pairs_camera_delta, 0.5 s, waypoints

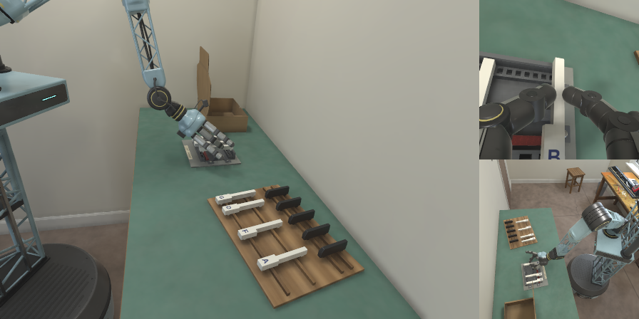R -84 -61 1116, 72 57 41, 31 27 -91, 6, tips 0 -15 175, 30 99 175, 0 14 177, -30 99 175. Base. Camera 555, 10 -88 -47

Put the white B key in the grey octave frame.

position x=-5 y=+8 z=+4 grip=-6 thumb thumb_x=+0 thumb_y=+17 thumb_z=-8 index index_x=+0 index_y=+0 index_z=+0 middle middle_x=+0 middle_y=-27 middle_z=-14 ring ring_x=+0 ring_y=+0 ring_z=+0 | base forward=+0 left=+0 turn_left=+0.0
